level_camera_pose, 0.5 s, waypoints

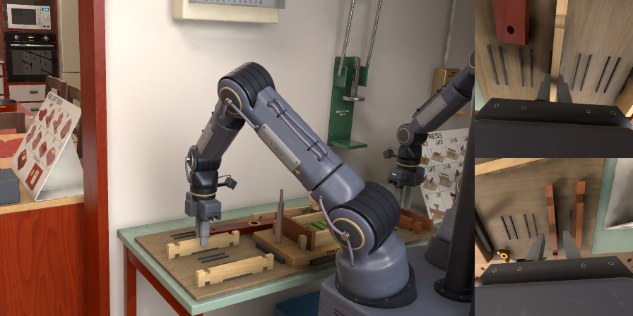R 531 523 1508, 0 100 0, 85 1 53, 33. L -67 558 1264, 0 100 1, 53 0 -85, 11. Base. Camera 1402, 1 25 97, 100 -5 0
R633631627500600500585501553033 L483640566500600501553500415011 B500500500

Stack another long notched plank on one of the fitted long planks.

R632633627500600500585500553033 L483640566500600501553501415000
